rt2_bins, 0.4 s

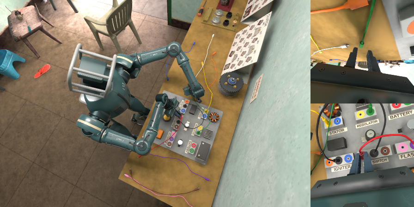R 463 90 70, 57 -2 -82, -2 -100 1, 9. L 442 321 36, -42 46 -78, -74 -67 0, 27. Base. Camera 555 -267 1231, -22 30 -93, 91 39 -9

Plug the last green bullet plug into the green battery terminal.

0 126 128 120 127 125 128 255 131 131 114 128 128 128 192 128 128 128
